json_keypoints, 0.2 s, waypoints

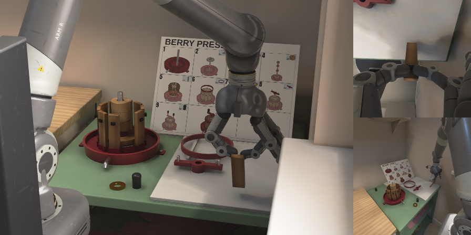R 402 -362 119, 0 -2 -100, 1 -100 2, 5, tips 0 -16 158, 30 111 168, 0 12 160, -30 112 168. Base. Camera -818 -510 683, 91 22 -36, 24 -97 1
{"arm": {"points": [402.0, -359.8, 239.3, 402.0, -349.5, 119.1, 402.1, -374.3, 119.6], "thumb": [0.0, -16.5, 157.7], "index": [30.3, 110.9, 168.0], "middle": [0.0, 11.6, 160.0], "ring": [-30.3, 111.8, 167.6]}, "base": [0.0, 0.0, 0.000]}

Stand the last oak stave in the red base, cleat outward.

{"arm": {"points": [403.1, -358.1, 240.2, 403.0, -350.2, 120.1, 402.9, -370.2, 120.4], "thumb": [0.0, -13.5, 156.2], "index": [30.3, 110.8, 168.0], "middle": [0.0, 6.1, 157.0], "ring": [-30.3, 115.8, 164.5]}, "base": [0.1, 0.0, 0.000]}
